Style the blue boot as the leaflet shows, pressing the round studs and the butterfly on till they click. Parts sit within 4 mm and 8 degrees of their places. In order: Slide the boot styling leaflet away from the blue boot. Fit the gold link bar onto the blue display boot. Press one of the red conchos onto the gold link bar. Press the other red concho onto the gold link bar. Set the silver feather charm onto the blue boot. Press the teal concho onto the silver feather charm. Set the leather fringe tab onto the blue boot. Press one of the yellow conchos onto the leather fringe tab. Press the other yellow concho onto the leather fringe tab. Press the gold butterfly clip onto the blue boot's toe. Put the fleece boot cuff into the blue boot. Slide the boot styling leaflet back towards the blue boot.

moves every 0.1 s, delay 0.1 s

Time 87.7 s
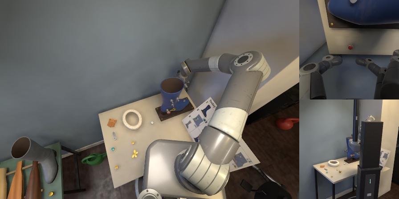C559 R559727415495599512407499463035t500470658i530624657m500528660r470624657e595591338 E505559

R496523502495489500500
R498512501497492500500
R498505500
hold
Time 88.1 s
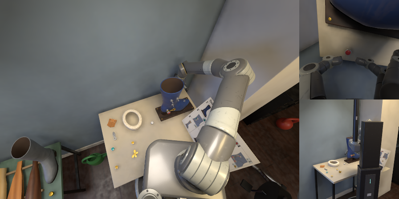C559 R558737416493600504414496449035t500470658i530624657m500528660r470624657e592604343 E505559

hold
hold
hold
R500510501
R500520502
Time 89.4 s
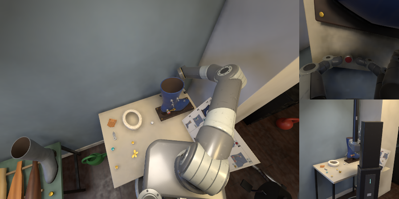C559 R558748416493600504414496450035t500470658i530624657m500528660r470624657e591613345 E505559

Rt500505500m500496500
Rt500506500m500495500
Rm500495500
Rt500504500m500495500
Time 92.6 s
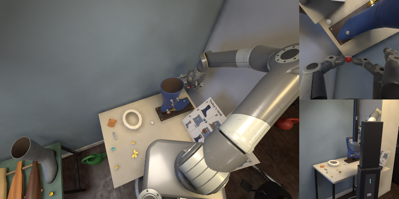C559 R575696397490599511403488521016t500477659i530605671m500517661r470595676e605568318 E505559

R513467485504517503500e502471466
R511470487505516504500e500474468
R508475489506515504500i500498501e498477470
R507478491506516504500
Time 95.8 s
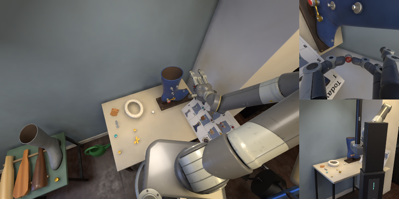C559 R579681386487556582490417556016t500477659i530599675m500517661r470595676e611553297 E505559

R500500500 B449500500
B459500500
B471500500
B485500500
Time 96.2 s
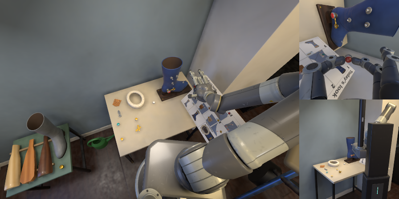C559 R579681386487556582490417555016t500477659i530598675m500517661r470595676e611553296 E505559

hold
hold
hold
hold
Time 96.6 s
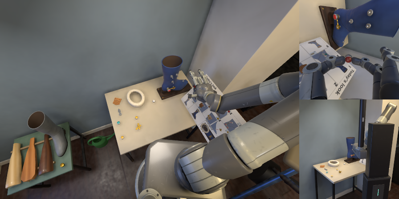C559 R579682386487556582490417556016t500477659i530599675m500517661r470595676e611553293 E505559

hold
hold
hold
hold
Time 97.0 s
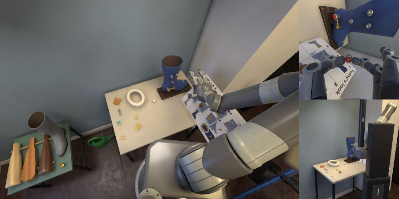C559 R579682386487556582490417556016t500477659i530599675m500517661r470595676e611553293 E505559

R497507500503501503500
R493516502505502506500
R490525503508504509500e527546516
R487531503510505511500e525557524
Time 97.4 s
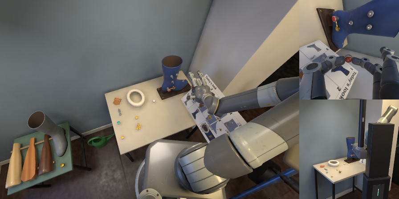C559 R577686387486551585497414551016t500477659i530599675m500517661r470595676e616560295 E505559

R483535504511504512500e521565528
R483537506511503513500e515568528
R482538507511502513500e507568529
R481538507511501513500e499567529
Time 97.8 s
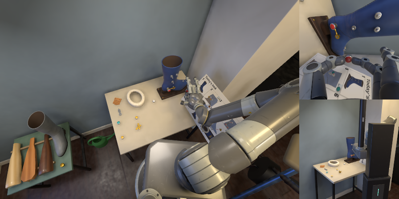C559 R570701389483533593517408536016t500477659i530598675m500517661r470595676e625587307 E505559

R481536508510500513500e499566518
R482533509510499513500
R486528509510497513500
R488522509509496513500
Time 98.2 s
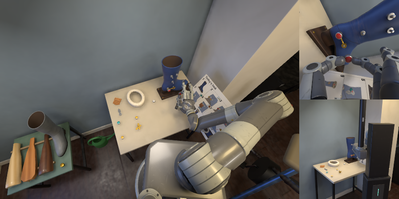C559 R561717393477514596536409522016t500477659i530598675m500517661r470595676e625618314 E505559

R492515509507496511500
R496508507505497507500
R499502503502498504500
hold
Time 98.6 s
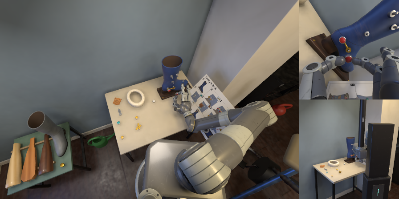C559 R558722396471501596548413515016t500477659i530598675m500517661r470595676e624635313 E505559

R500500500
hold
hold
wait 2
R498499505
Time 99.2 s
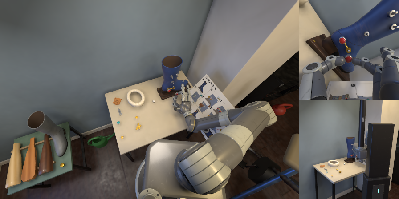C559 R558722396470501595548414516016t500477659i530598675m500517661r470595676e624635313 E505559

R497499510
R495499514500499500500
R494499516500498500500
R494499515
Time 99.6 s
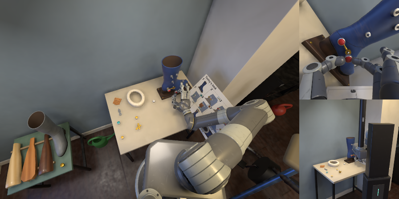C559 R556722401469500595548414516016t500477659i530598675m500517661r470595676e622635315 E505559

R496499512500499500500
R497500509
R498500506
R498500504
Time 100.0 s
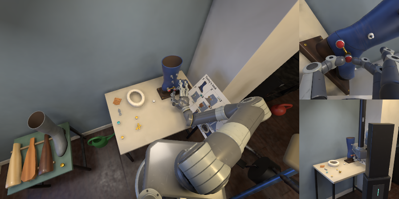C559 R554721406468500595548414516016t500477659i530598675m500517661r470595676e620635318 E505559

R498500504
R498500503
R499500502
hold
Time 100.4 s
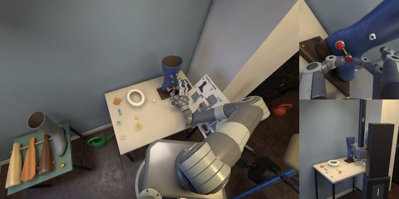C559 R553722408468501595548414517016t500477659i530598675m500517661r470595676e619635319 E505559

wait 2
R499500503
R498500505
R497500507
R496500509
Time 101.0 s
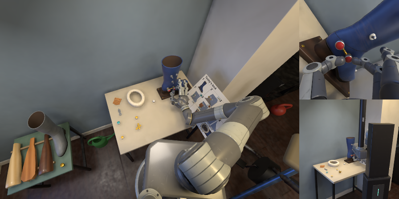C559 R553722409468501595548414517017t500477658i530598675m500517661r470595676e619635320 E505559

R496499511
R496499512
R496499512
hold
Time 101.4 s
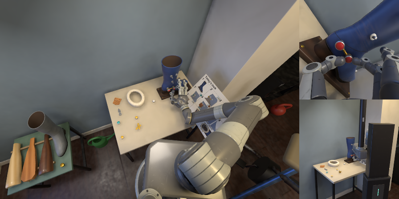C559 R553722410468501595548414517017t500477657i530598675m500518659r470595676e618635321 E505559

hold
hold
R497499508
R498499505
R500499501
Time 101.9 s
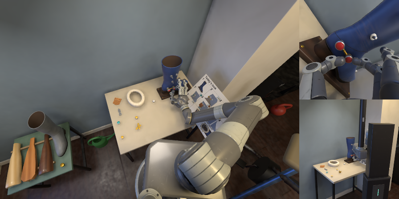C559 R553722409468501595548414517017t500477657i530598675m500518659r470595676e618635320 E505559

R501499498
R500499498
hold
hold
Rt500506497i500499500m500492496
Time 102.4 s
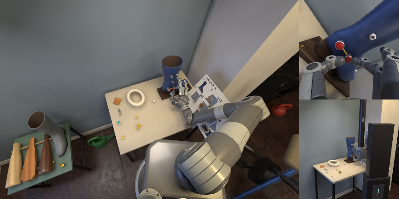C559 R553721408468501595548414517016t500477659i530598675m500517661r470595676e619635319 E505559

R500500499t500500499i500501500m500499500
Rt500498500i500501500m500502500
Rt500497500m500503500
Rt500495500i500499500m500505500
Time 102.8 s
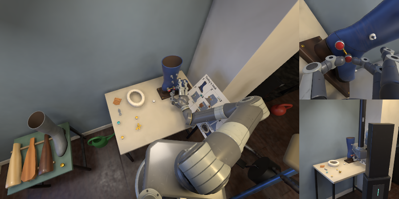C559 R553721408468500595548414517018t500476658i530599675m500517661r470595676e619635319 E505559

Ri500511493m500507500r500514493
Rt500498499i500514491m500505499r500520489
Ri500516490r500519488
Rt500501500i500515489r500515489
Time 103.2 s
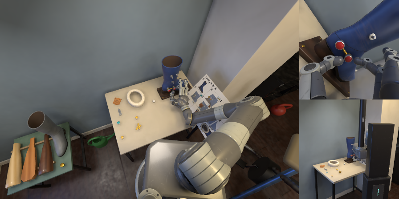C559 R553722408468501595548414517028t500472658i530607670m500523661r470607670e619635319 E505559

Ri500511491r500511491
hold
Ri500505496r500504497
hold
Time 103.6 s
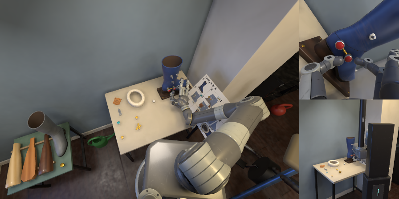C559 R553722408468501595548414517028t500473658i530619662m500524660r470623659e619635319 E505559

hold
R501500496i500504496
R503500491
R505500483499499498500
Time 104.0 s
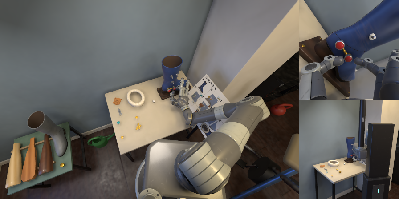C559 R554722407468501595548414517028t500473658i530622659m500524660r470625657e619635319 E505559

R504500476497497495500t500498500i500504496m500502500
R497502470495495491500e503474503
R487504466493492488500e496471511
R477505468493491486500e491471516
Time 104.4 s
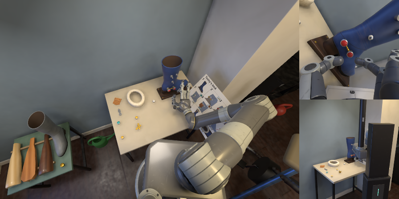C559 R553722395463510592537410524031t500472658i530621660m500526660r470624657e621625319 E505559

R470506472493490486500e485473521
R465506478492489486500
R463505483493489486500
R462504488493489487500
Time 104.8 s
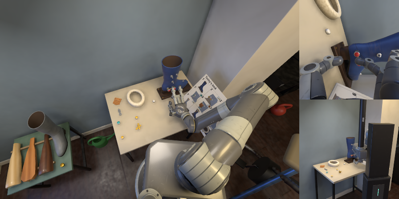C559 R542725384455526585516408536032t500471658i530621660m500526660r470624657e615617327 E505559

R461503492493489487500
R461501495494489486500
R461500497494488486500
R461500498494488487500
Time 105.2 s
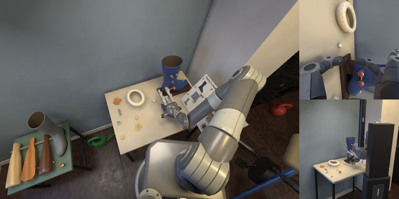C559 R523727379448546572486412546032t500471658i530621660m500526660r470624657e595603341 E505559

R462500498494489487500e446468521
R462499498494488487500e441466517
R461498497494488487500
R461498496494488487500
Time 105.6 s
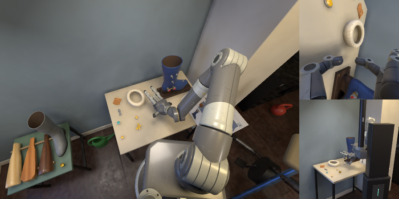C559 R508727378446560559464420548032t500471658i530621660m500526660r470624657e576592348 E505559

R461499495494488487500
R461500495494489487500
R460500493494489486500
R459500492494488486500
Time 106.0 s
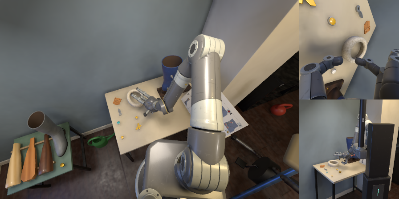C559 R488727375451576542438436545032t500471658i530621660m500526660r470624657e543577348 E505559

R458501491494488487500
R457502492494489487500
R457503492494489486500
R457505491494489486500
